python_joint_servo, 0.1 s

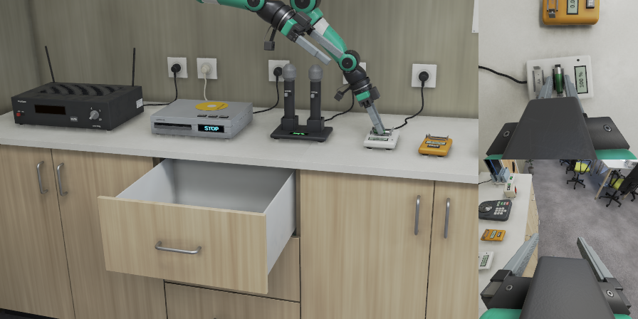R joints -2 -57 139 -3 -26 4, 191 -200 606, 83 0 -56, 0 -100 0, 80. L joints 9 -14 59 0 -19 0, 202 231 292, 43 7 -90, 15 -99 0, 23. Torso joints 583. Base. Camera 749 -1731 916, -45 83 -34, 88 47 -4
right.servo_j([-0.028, -1.001, 2.419, -0.056, -0.448, 0.065])
right.gripper.move(0.080)
left.servo_j([0.153, -0.247, 1.023, -0.005, -0.326, 0.006])
left.gripper.move(0.023)
torso.move(0.583)
base.move(0.000, 0.000, 0.000)

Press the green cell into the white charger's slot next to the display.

right.servo_j([-0.043, -1.001, 2.420, -0.083, -0.449, 0.097])
left.servo_j([0.155, -0.302, 1.168, -0.002, -0.417, 0.001])
